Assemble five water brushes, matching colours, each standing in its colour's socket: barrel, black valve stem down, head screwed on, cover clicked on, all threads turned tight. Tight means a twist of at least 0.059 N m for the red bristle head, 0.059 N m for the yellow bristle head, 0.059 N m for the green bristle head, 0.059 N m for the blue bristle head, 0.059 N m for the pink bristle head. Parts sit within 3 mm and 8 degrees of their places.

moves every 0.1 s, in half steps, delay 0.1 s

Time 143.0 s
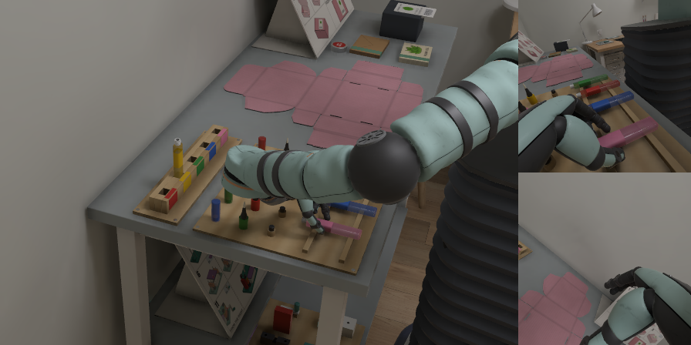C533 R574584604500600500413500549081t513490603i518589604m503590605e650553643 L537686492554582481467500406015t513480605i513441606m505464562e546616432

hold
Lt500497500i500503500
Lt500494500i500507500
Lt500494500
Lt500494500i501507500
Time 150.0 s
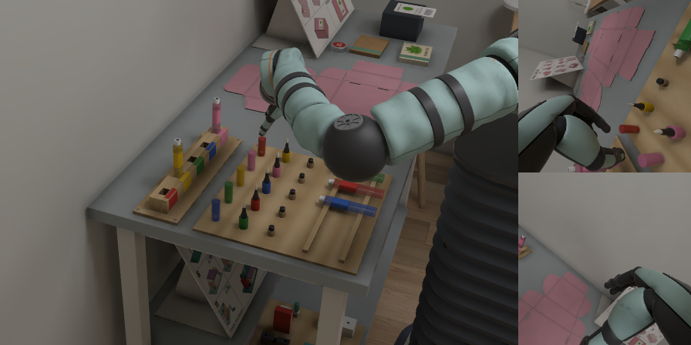C533 R574584604500600500413500549081t513490603i518589604m503590605e650553643 L516665538476597508467500406015t513480605i513442605m506463561e539615445

L581498418476500431500
L581504416477500435500
L581512418478500439500
L578522421480500441500
L569530429480500443500
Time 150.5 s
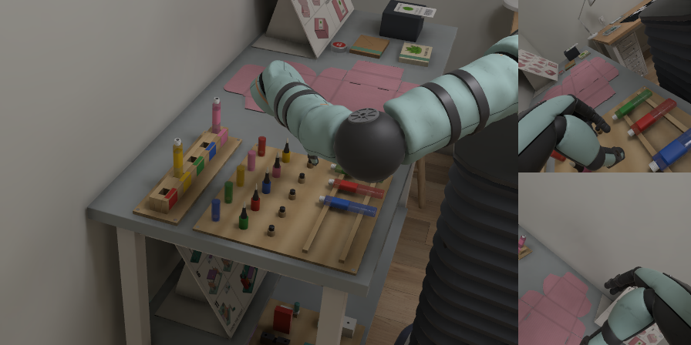C533 R574584604500600500413500549081t513490603i518589604m503590605e650553643 L539668516533594488467500406015t513479605i513442605m506463562e543611435

L548540454485500456500
L522546479490500471500
L509530494
L504508499497500496500
hold
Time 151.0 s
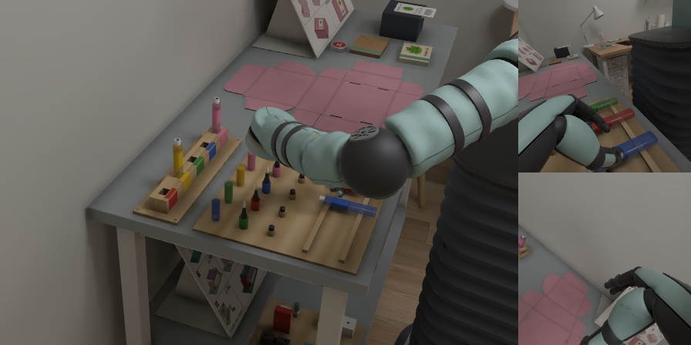C533 R574584604500600500413500549081t513490603i518589604m503590605e650553643 L546677509554582481467500406015t513479605i513442605m506463562e544616436

hold
L502516498500502500500
L502534498
L500538500
L500532500
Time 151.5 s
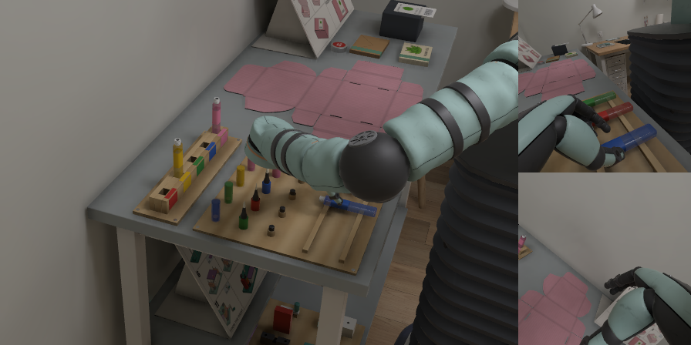C533 R574584604500600500413500549081t513490603i518589604m503590605e650553643 L546682509555582481466500406015t513479605i513442605m506463562e544619437

L502518500500502502500
hold
L504498499
hold
hold
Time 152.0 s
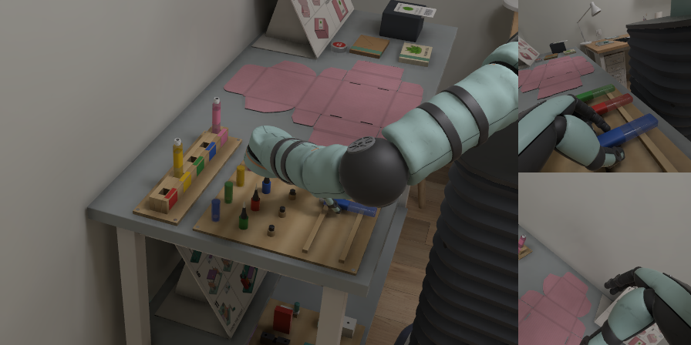C533 R574584604500600500413500549081t513490603i518589604m503590605e650553643 L546686509554582480465500406015t513479605i513442605m506463562e545621438

hold
Lt500494500i500504500
hold
Li500504500
Lt500495500i500504500
Lt500498500i500501500
Lt500496499i500504499m500500499
L502482500500500502500m500500497
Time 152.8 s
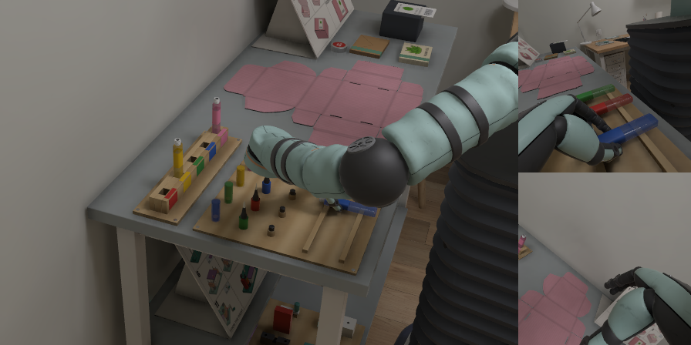C533 R574584604500600500413500549081t513490603i518589604m503590605e650553643 L546686509554582480465500406008t513474605i513445606m506463562e545621438

L500456500502500508500t500494499i501506499
L491434508507502523500m500500497
L475420519513506544500
L463414530516506560500t500495498
L456418535520506569500
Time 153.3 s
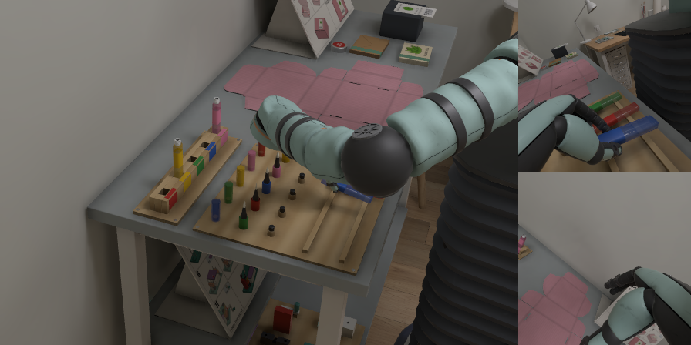C533 R574584604500600500413500549081t513490603i518589604m503590605e650553643 L541671512531594485463497407007t513473605i513446606m506463558e544609433

L447426541521508573500
L435436550521508573500
L421452561520506569500
L410472569519506564500
L402486573518506558500
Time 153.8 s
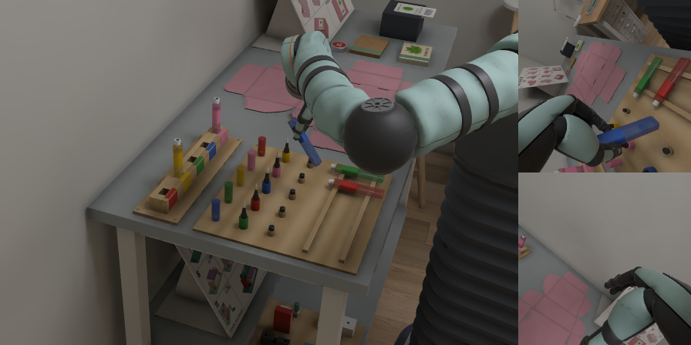C533 R574584604500600500413500549081t513490603i518589604m503590605e650553643 L521655526465594503462489408007t513474604i513446606m506463558e542606435

L399496574517504552500
L401504567513502542500
L411512555508502529500
L417520545503500516500
L419526541502500508500
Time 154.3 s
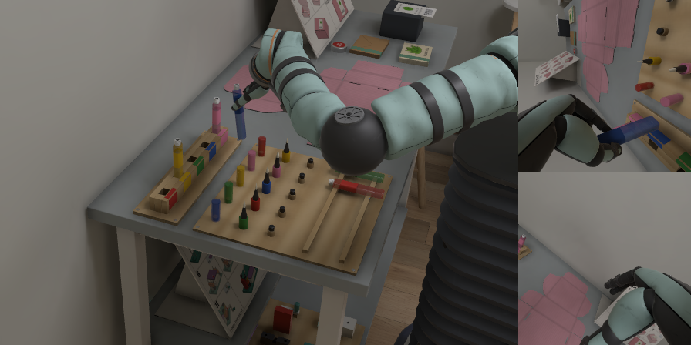C533 R574584604500600500413500549081t513490603i518589604m503590605e650553643 L493655544434574514463485408007t513474604i513446606m506463558e537617451

L433532532
L457538519
L479534508
L494518501
hold
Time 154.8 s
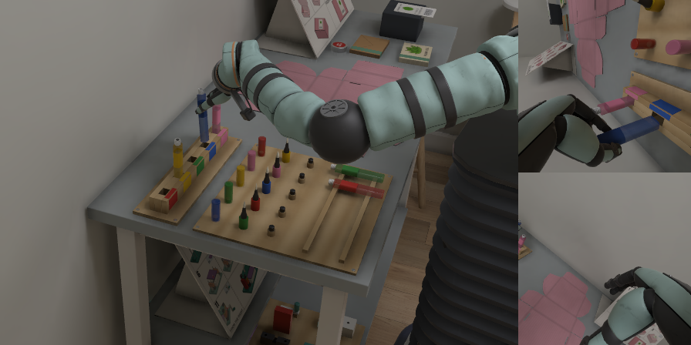C533 R574584604500600500413500549081t513490603i518589604m503590605e650553643 L479663551432572515463485408007t513474604i513446606m506463558e536620461

hold
hold
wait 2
L502498500t501495499
hold
hold
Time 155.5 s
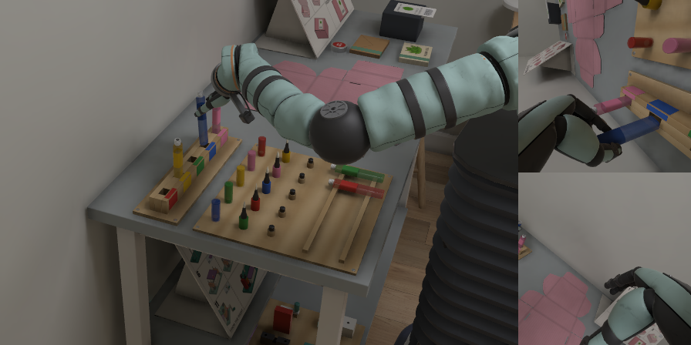C533 R574584604500600500413500549081t513490603i518589604m503590605e650553643 L479664551432572515464484408007t513474605i513446606m506463558e536621462

L502498498503498495500
L499498496504498491500
L500500500503500493500
L499500504
L499500506
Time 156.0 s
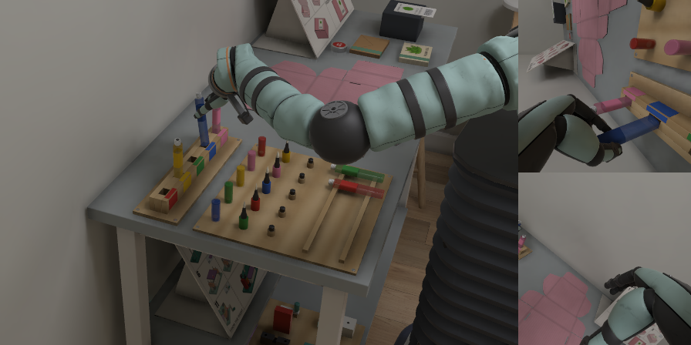C533 R574584604500600500413500549081t513490603i518589604m503590605e650553643 L479664550435575516464488408007t513474605i513446606m506463558e536621462

L501500506
L501500506
L499500504
L502502500504498501500
L507502494509498504500
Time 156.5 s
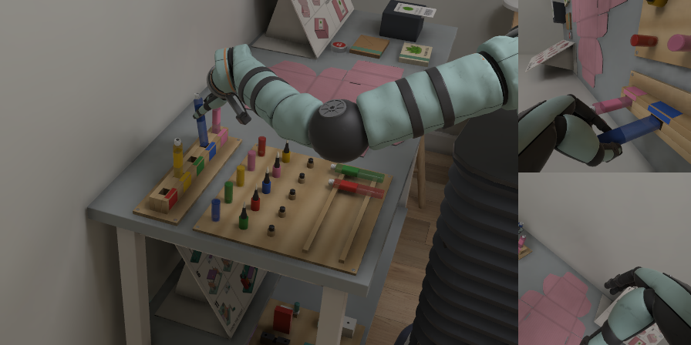C533 R574584604500600500413500549081t513490603i518589604m503590605e650553643 L478665552436575516464488408007t513474605i513446606m506463558e536622464

L509504486514498509500
L513506481519498514500
L515510483520500516500
L511512484519500514500
L508516488514500509500
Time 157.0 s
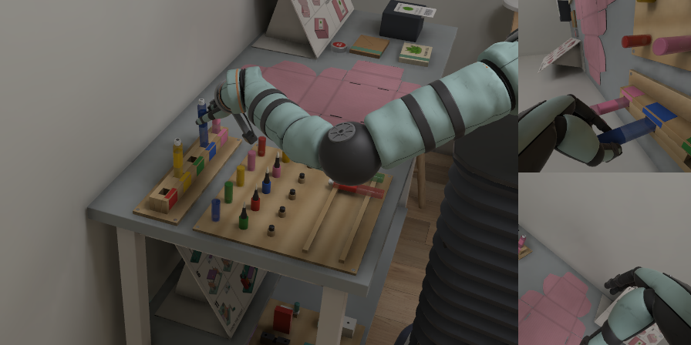C533 R574584604500600500413500549081t513490603i518589604m503590605e650553643 L481668549428564525466499406007t513474605i513446606m506463558e542629455

L505518495509500504500
L504518499
L504512499500500502500
L504504499
hold
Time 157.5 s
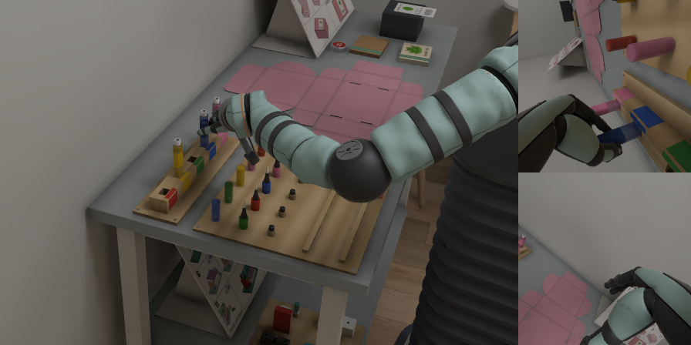C533 R574584604500600500413500549081t513490603i518589604m503590605e650553643 L481672548425560529466503406007t513474605i513446606m506463558e544632454

hold
hold
L500500500t501496499i500504499
Lt500499500i500501500
Lt500501500i500499500
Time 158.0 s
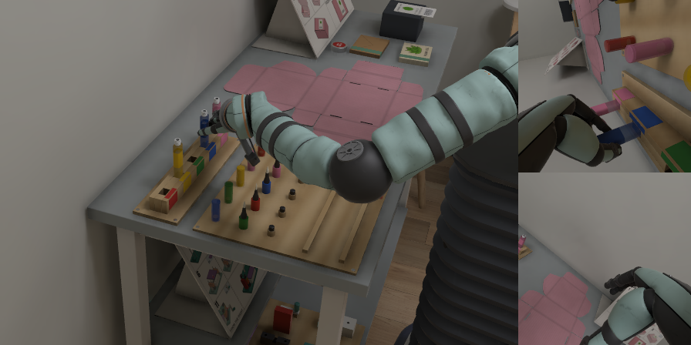C533 R574584604500600500413500549081t513490603i518589604m503590605e650553643 L481672548425560529466503406007t512474605i513446606m506463558e544632454

Lt500501500i500499500
L504496499t500502500i500498500
L508492498t500503500i500498500
L529480490499500496500t500504500i500496500
L555466481496500489500t501504500i500498500m500500502
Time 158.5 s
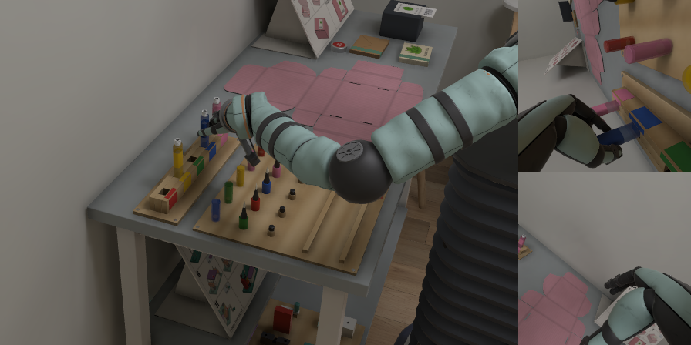C533 R574584604500600500413500549081t513490603i518589604m503590605e650553643 L482672547426561529466503406011t512477605i513443606m506463558e544632452

L578464472488500470500m500501503
L591470467481500449500
L596476468477500435500m499500502
L598480468471502428500
L601486465470502424500m500500502
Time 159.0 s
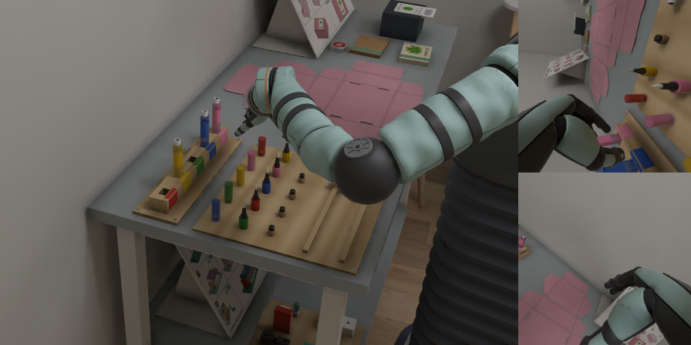C533 R574584604500600500413500549081t513490603i518589604m503590605e650553643 L505666539456588517467502406015t513480605i513441606m505464561e542620443

L605490464472502424500m500500501
L613498463472502424500
L618506460473502426500
L618518458473502428500
L609528462474502434500
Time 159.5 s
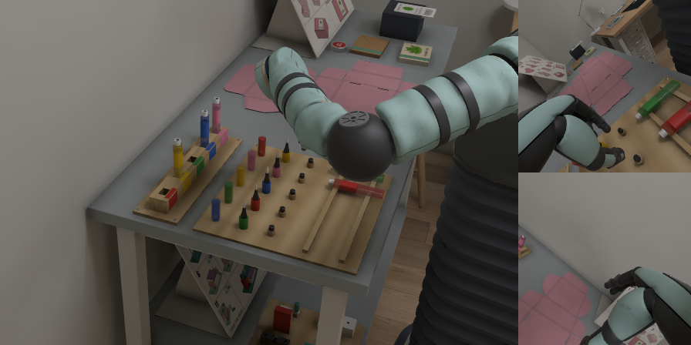C533 R574584604500600500413500549081t513490603i518589604m503590605e650553643 L537667529523597493467501406015t513480605i513441606m505464562e540615442

L574542475479500449500
L536550489487500466500
L515534495494500481500
L506510499
hold
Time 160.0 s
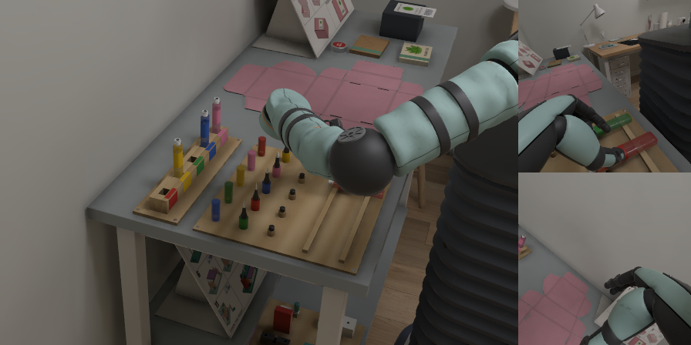C533 R574584604500600500413500549081t513490603i518589604m503590605e650553643 L552676523554582481467500406015t513480605i513441606m505464562e542622445

hold
L502516500
R502498500 L500536500500502500500
L500540498
L500534498500502502500
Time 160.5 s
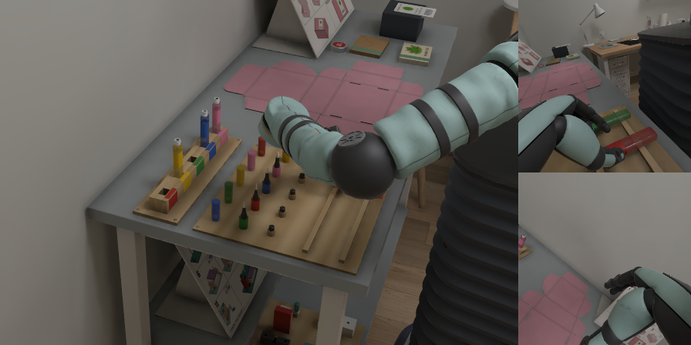C533 R574584604500600500413500549081t513490603i518589604m503590605e650553643 L552682524555581481466500406015t513480605i513441606m505464562e543626447

L502520500
hold
hold
hold
Lt500496500i500505500
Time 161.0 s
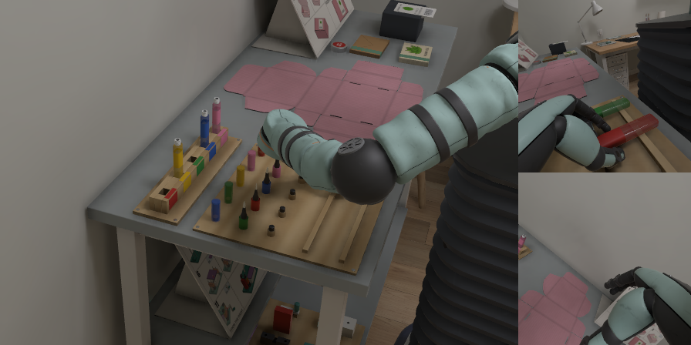C533 R574584604500600500413500549081t513490603i518589604m503590605e650553643 L552686523554582480465500406015t513480605i513441606m505464562e543627447

Lt500494500i500507500
Li500507500
Lt500495500i501508500
Lt500497499i501505498
Lt500495499i501506498m500500498
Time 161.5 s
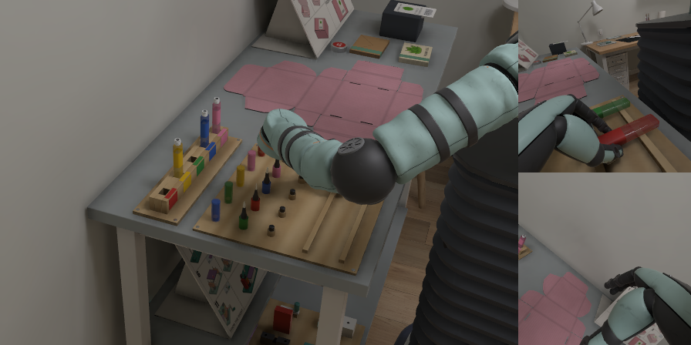C533 R574584604500600500413500549081t513490603i518589604m503590605e650553643 L552686523554582480465500406008t513476605i513448607m505464562e543627447

L502492498t500495498
L500472498501500506500i500504499m500500497
L496446499503502514500
L478428490508504531500
L458420482514504548500m500500498
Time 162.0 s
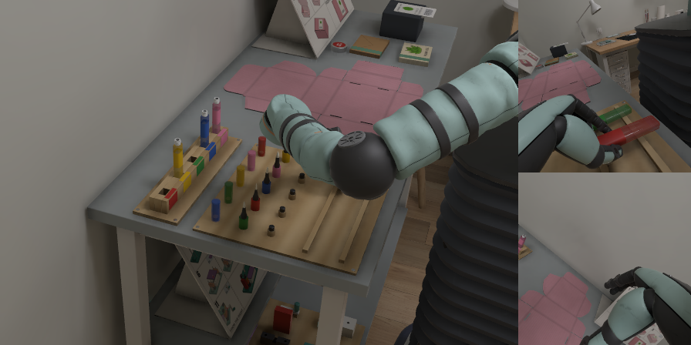C533 R574584604500600500413500549081t513490603i518589604m503590605e650553643 L549676523542589482464498407008t513476604i513448606m505464559e542620443

L444418477518506560500
L435422472520508567500
L422432469520506569500
L411442465520506567500
L400460459516506560500
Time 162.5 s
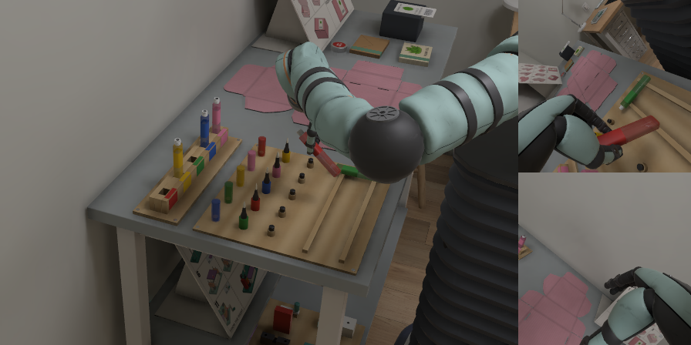C533 R574584604500600500413500549081t513490603i518589604m503590605e650553643 L527657515481598499462492408008t513476604i513448606m505463557e547603427

L393476454514504550500
L387488454513504546500
L385494456511504543500e513504485
L386498462510502539500
L388504470509502535500
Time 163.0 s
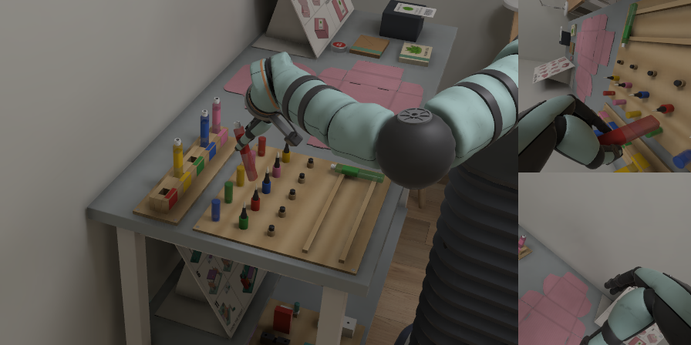C533 R574584604500600500413500549081t513490603i518589604m503590605e650553643 L498653505445583510462487408008t513476604i513448606m505463557e552601421

L398512488507502525500
L408518510505500515500
L416522527502498508500
L426526535
L451532530
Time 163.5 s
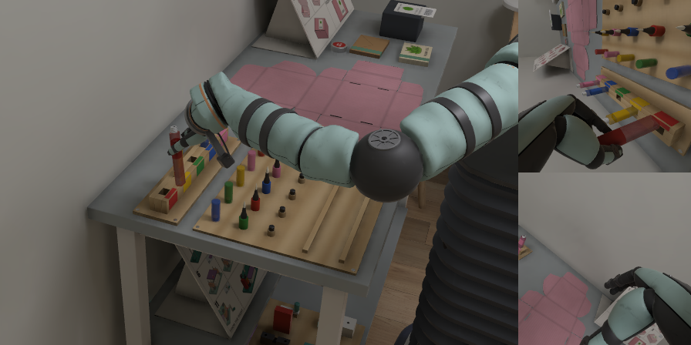C533 R574584604500600500413500549081t513490603i518589604m503590605e650553643 L468658506432572515464485408008t513476604i513448606m505463557e544616435

L475536519
L494524509
hold
hold
hold
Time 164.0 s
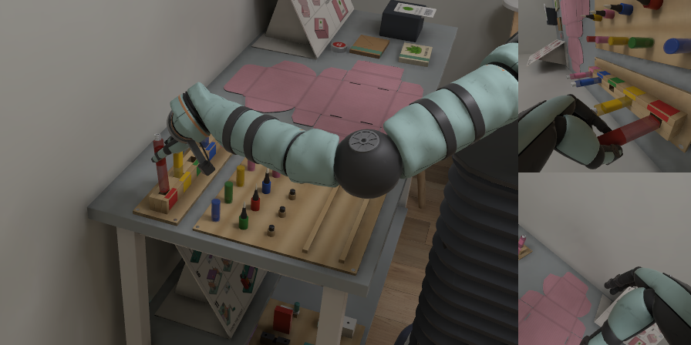C533 R574584604500600500413500549081t513490603i518589604m503590605e650553643 L464664508432572514464485408008t513476604i513448606m505463557e543619440

hold
hold
L500496502
hold
hold
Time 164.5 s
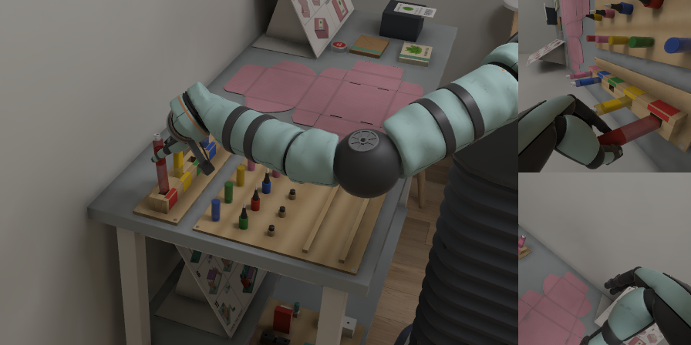C533 R574584604500600500413500549081t513490603i518589604m503590605e650553643 L464664509432572514464485408008t513476604i513448606m505463557e543619440

hold
L502496498502500498500
L502498498501500496500
L500500502
L501500506500502498500
L499500506
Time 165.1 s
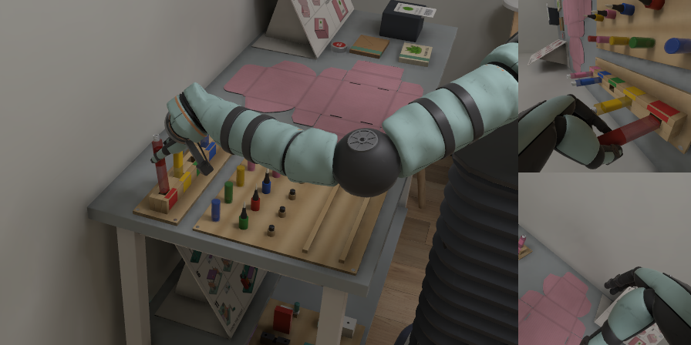C533 R574584604500600500413500549081t513490603i518589604m503590605e650553643 L464664509434574515464486408008t513476604i513448606m505463557e542620442

L499500506500500500500
L499500506
L501500506
L504500501503498504500
L505502495507498507500t502496499
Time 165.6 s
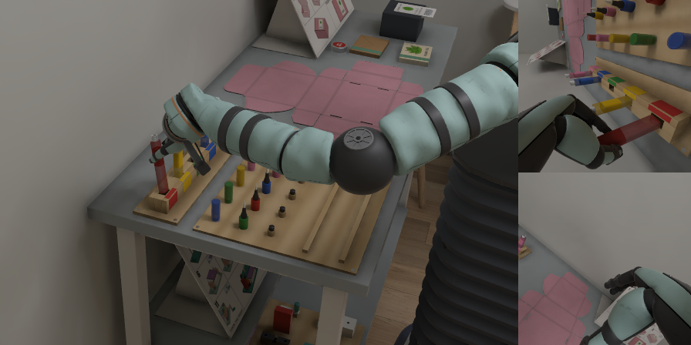C533 R574584604500600500413500549081t513490603i518589604m503590605e650553643 L463665510434574515463486408008t512476604i513448606m505463557e542621443

L510504488514500509500
L513506485521500512500
L515510483521498514500
L513512485519498514500
L508516490515500511500
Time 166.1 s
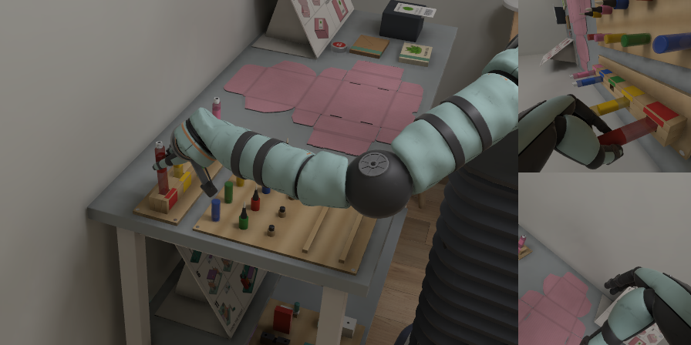C533 R574584604500600500413500549081t513490603i518589604m503590605e650553643 L465668507427563525466497406008t513476604i513448606m505463557e550629437

L505518495507500507500
L504514499
L504512499
hold
hold
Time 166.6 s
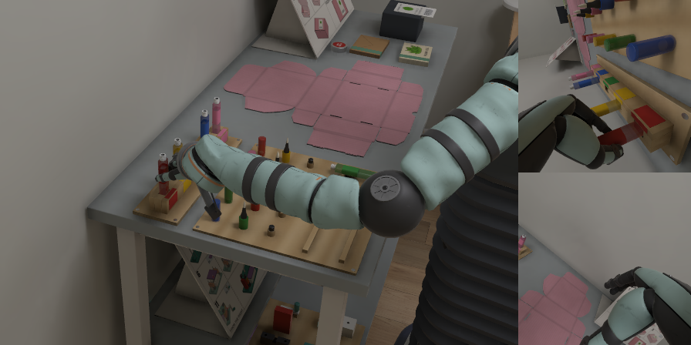C533 R574584604500600500413500549081t513490603i518589604m503590605e650553643 L466672506424559528466500406008t513476604i513448606m505463557e552633437

hold
Lt500496499
Lt500497500i501504499
L502498502t500499500i500501500
Lt501500500i500499500
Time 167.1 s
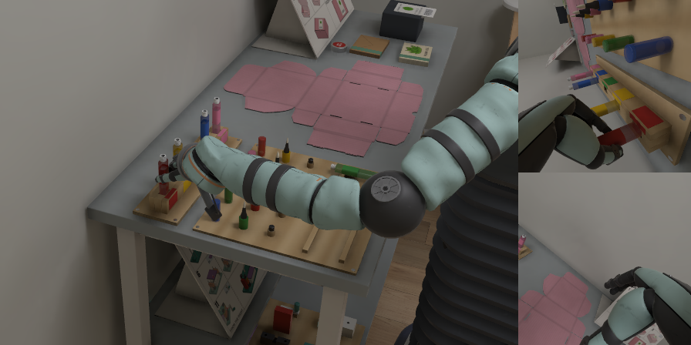C533 R574584604500600500413500549081t513490603i518589604m503590605e650553643 L466672506424559528466500406008t513476605i513448606m505463557e552633437

L502498500t501501500i500499500
Lt501502500i500498500
Lt500503500i499497500
L506492499t500504500i500496500
L527478494500500498500t500502500i500495500m500500502e507480472
L556466493498500492500t499500500m500501503e512458447
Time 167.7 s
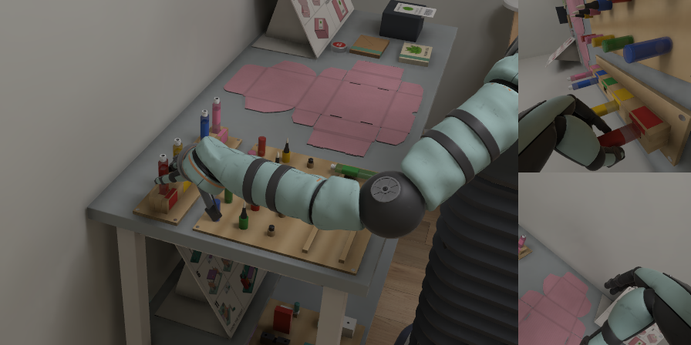C533 R574584604500600500413500549081t513490603i518589604m503590605e650553643 L467672506424559528466500406014t513480605i513444606m505463557e553632435

L586466509491500473500m500500504e499432447
L606470528485500454500i500500499m500500502e481416467
L614476540479500439500m500500502
L618482548476500431500m500500501
L619486552474502430500
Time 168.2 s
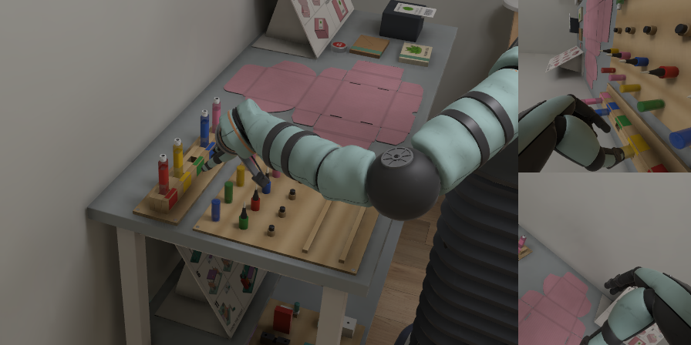C533 R574584604500600500413500549081t513490603i518589604m503590605e650553643 L493666511451585518467501406015t513480605i513442605m505464562e549612428

L619488552474502432500
L619492553477500435500
L619496555479500439500
L619504555480500441500
L619510555480500443500
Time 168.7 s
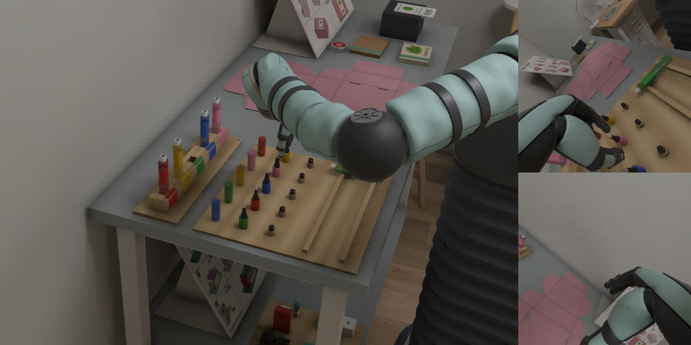C533 R574584604500600500413500549081t513490603i518589604m503590605e650553643 L527665525508600498467500405015t513480605i513441605m505464562e540611441

L615516554481500445500
L606524552481500449500
L572540534485500458500
L534548516490500471500
L513532505495500487500
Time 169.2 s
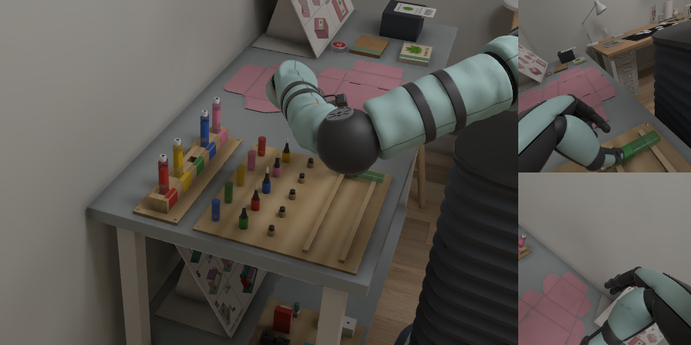C533 R574584605500600500413500549081t513490603i518589604m503590605e650553643 L553673537551584482468500405015t512480605i513441605m505464562e538622455

L506510501499500496500
hold
hold
L500516498
L499536496500502500500
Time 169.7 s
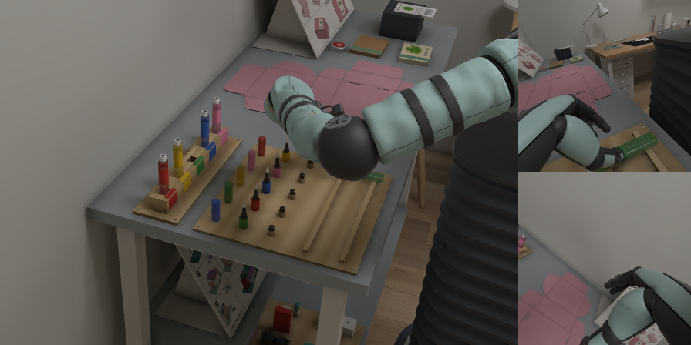C533 R574584604500600500413500549081t513490603i518589604m503590605e650553643 L554677537554582481467500405015t512480605i513441605m505464562e539624457

L499540496
L500534498500502502500
L502520498500502502500
hold
hold
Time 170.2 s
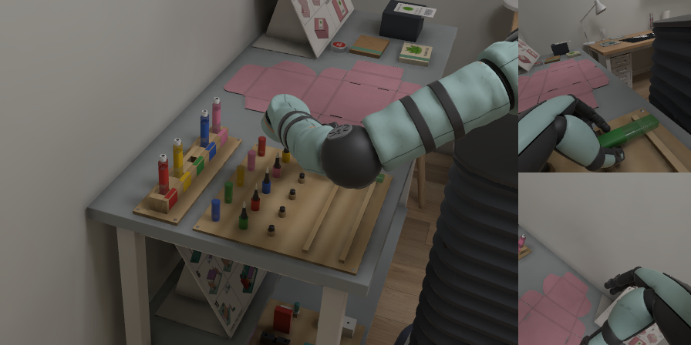C533 R574584604500600500413500549081t513490603i518589604m503590605e650553643 L553686537554582480466500406015t512480605i513441605m505464562e541629458

hold
Lt500494500i500504500
hold
Lt500495500i500504500
Lt500495500i500504500
Lt500499500i500501500
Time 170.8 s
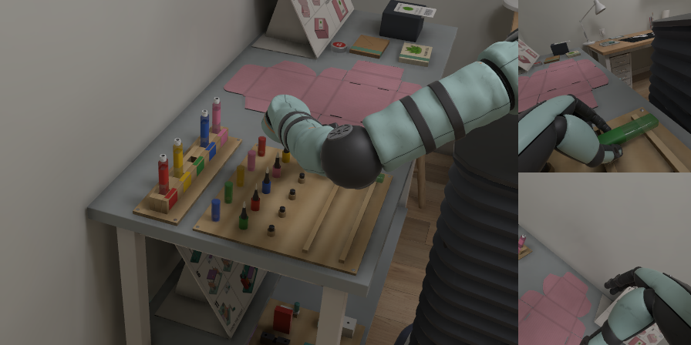C533 R574584604500600500413500549081t513490603i518589604m503590605e650553643 L554685537554582480466500406008t513474605i513445605m505464562e541628458

Lt500496499i500503499m500499499
L500482500503500504500m500500498
L498456498504500507500t500495499i500505499m500500497
L485432497507502523500
L466420493513504544500i501505499m500500498e479432466
